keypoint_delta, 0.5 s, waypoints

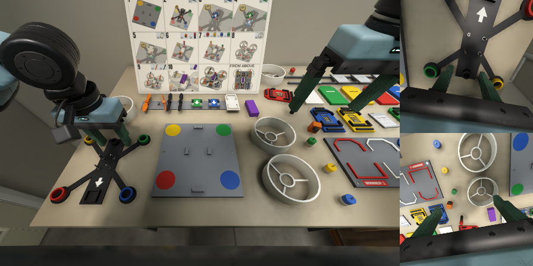R 243 183 213, -1 100 0, -100 -1 -1, 110. L -219 303 212, -1 100 0, -100 -1 0, 54. Base. Head 0 52. Camera 318, 0 79 62, 100 0 0

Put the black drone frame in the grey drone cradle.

R500500500 L500501498539500503461499503
